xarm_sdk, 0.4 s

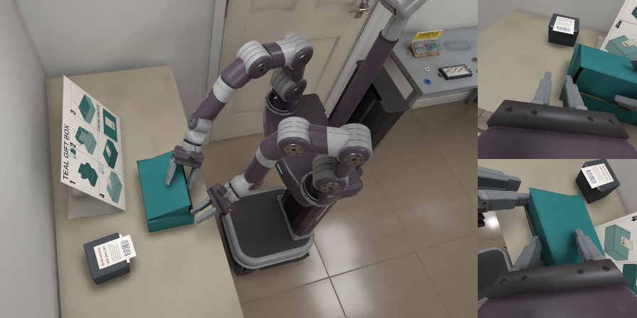R 496 22 125, 42 54 -73, 91 -20 37, 68. L 460 146 103, 85 20 -48, 20 -98 -5, 26. Base. Camera 620 619 1270, -26 -48 -84, -95 28 14
right.set_servo_cartesian([496.2, 21.6, 124.8, 152.9, -34.7, 94.1])
right.set_gripper_position(614)
left.set_servo_cartesian([459.7, 146.4, 102.7, -174.3, -61.0, 6.7])
left.set_gripper_position(235)
base.move(0.0, 0.0, 0.0)

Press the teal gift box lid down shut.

right.set_servo_cartesian([475.9, 21.1, 103.9, 173.1, -34.0, 82.6])
right.set_gripper_position(598)
left.set_servo_cartesian([460.2, 154.0, 115.5, -192.2, -56.6, 31.7])
left.set_gripper_position(237)
base.move(-0.1, 0.0, 0.0)
